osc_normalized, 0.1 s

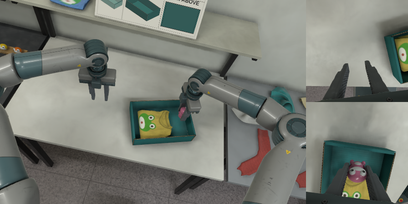R 647 -129 866, 0 0 -100, -95 -32 0, 41. L 587 241 942, 0 1 -100, 17 -99 0, 42. Base. Camera 108 40 1745, 54 -2 -84, 19 -97 14

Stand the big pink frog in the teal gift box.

[0.001, 0.001, -0.067, 0.000, 0.000, 0.000, 0.43, 0.000, 0.000, 0.000, 0.000, 0.000, 0.000, 0.35, 0.000, 0.000, 0.000]
